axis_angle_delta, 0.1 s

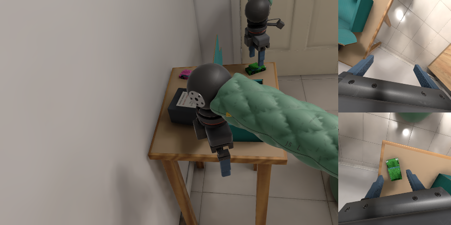R 584 -318 61, 1 0 -100, -12 99 0, 62. L 868 182 202, 0 0 -100, 0 100 0, 110. Camera 934 581 755, 4 -72 -69, -97 14 -20

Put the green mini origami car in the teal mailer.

right position: 0.0 -0.1 -2.2; rotation: -0.73 0.68 -0.10 0.3
left position: 0.0 0.0 -0.1; rotation: -0.88 -0.35 -0.31 0.1
